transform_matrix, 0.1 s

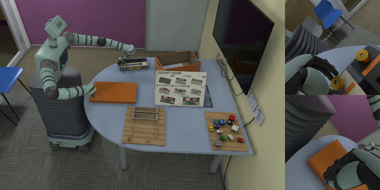R 379 -220 131, 0 0 -100, -17 99 1, 0, tips 13 35 104, 20 41 105, 5 41 105. L 530 354 62, 0 0 -100, 97 22 0, 30, tips 13 -18 104, 20 -60 105, 5 -60 105. Base. Camera 874 -1530 1419, -5 73 -68, 100 8 2
right matrix: -0.985 -0.171 -0.001 0.379 -0.171 0.985 0.005 -0.220 0.000 0.005 -1.000 0.131; gripper: 0.000; thumb: 0.013 0.035 0.104; index: 0.020 0.041 0.105; middle: 0.005 0.041 0.105
left matrix: -0.225 0.974 0.002 0.530 0.974 0.225 0.004 0.354 0.004 0.003 -1.000 0.062; gripper: 0.030; thumb: 0.013 -0.018 0.104; index: 0.020 -0.060 0.105; middle: 0.005 -0.060 0.105
base: 0.000 0.000 0.000

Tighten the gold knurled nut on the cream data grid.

right matrix: -0.985 -0.171 -0.001 0.379 -0.171 0.985 0.004 -0.220 0.000 0.004 -1.000 0.132; thumb: 0.013 0.038 0.103; index: 0.019 0.039 0.104; middle: 0.006 0.040 0.104
left matrix: -0.648 0.762 0.003 0.529 0.762 0.648 0.004 0.354 0.001 0.005 -1.000 0.062; gripper: 0.037; thumb: 0.013 -0.014 0.104; index: 0.020 -0.065 0.105; middle: 0.005 -0.064 0.105
